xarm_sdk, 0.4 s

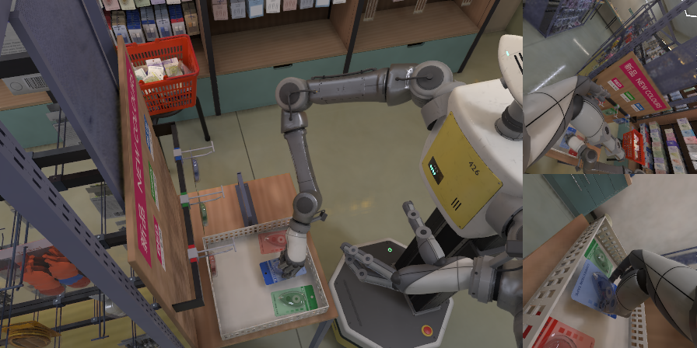R 536 -21 55, 45 -3 -89, 14 99 3, 23, tips 14 25 134, 16 82 135, 7 47 72, -11 44 64. L 458 183 672, 22 -96 -18, -88 -28 38, 104, tips 9 10 133, 25 -112 135, 6 -113 135, -11 -113 131. Camera 712 420 1252, -13 -55 -82, -97 24 0
right.set_servo_cartesian([535.6, -20.7, 55.1, 177.8, 26.9, 170.9])
right.set_gripper_position(187)
right.move_thumb(14.4, 25.4, 134.0)
right.move_index(16.2, 81.6, 135.4)
right.move_middle(6.8, 47.2, 72.2)
right.move_ring(-10.7, 44.2, 63.9)
left.set_servo_cartesian([457.5, 183.1, 672.4, 116.2, -65.3, -10.8])
left.set_gripper_position(850)
left.move_thumb(8.8, 9.9, 133.1)
left.move_index(24.9, -112.5, 134.8)
left.move_middle(6.5, -112.5, 135.3)
left.move_ring(-11.4, -113.3, 131.3)

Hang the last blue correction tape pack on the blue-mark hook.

right.set_servo_cartesian([545.7, -32.0, 96.0, 176.0, 36.3, 169.5])
right.set_gripper_position(64)
right.move_thumb(14.4, 36.4, 131.6)
right.move_index(17.2, 71.5, 134.2)
right.move_middle(6.8, 47.7, 68.2)
right.move_ring(-10.7, 45.3, 61.0)
left.set_servo_cartesian([457.5, 183.6, 672.2, 116.3, -65.3, -11.0])
